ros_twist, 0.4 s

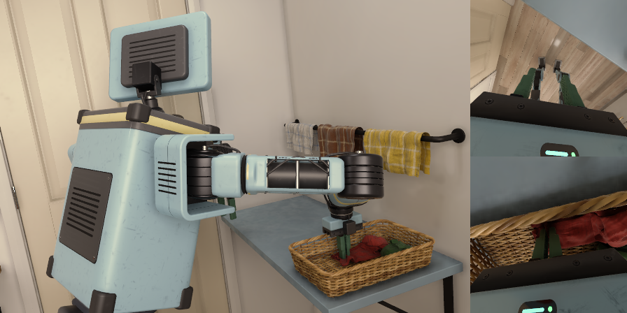R 490 -302 826, -1 0 -100, 92 -39 -1, 5. L 346 49 942, 1 0 -100, -12 -99 0, 49. Base. Camera -435 -911 1352, 65 74 -17, 73 -67 -13

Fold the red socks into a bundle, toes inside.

right_twist: {linear: {x: 0.019, y: -0.010, z: 0.064}, angular: {x: 0.00, y: 0.00, z: 0.00}}
right_gripper: {position: 0.000}
left_twist: {linear: {x: 0.000, y: 0.000, z: 0.000}, angular: {x: 0.00, y: 0.00, z: 0.00}}
left_gripper: {position: 0.049}
cmd_vel: {linear: {x: 0.000, y: 0.000}, angular: {z: 0.000}}
